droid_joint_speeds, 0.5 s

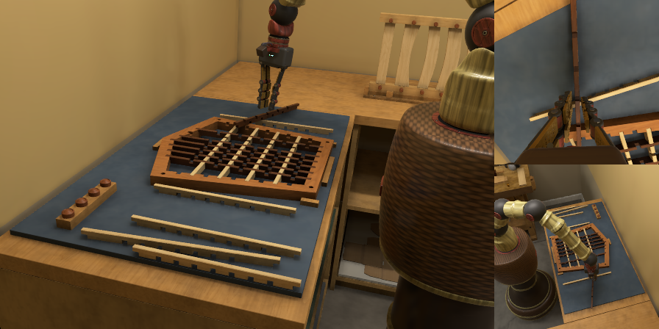R joints 32 32 31 78 10 38 64, 590 -319 79, 8 8 -99, -96 26 -6, 18. Torso joints 249. Base. Camera 181 1062 537, 29 -86 -42, -94 -34 4

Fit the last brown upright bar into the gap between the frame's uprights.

[-0.01, 0.06, 0.02, -0.03, 0.01, -0.05, -0.01, 0.86, 0.000, 0.000, 0.000, 0.000]
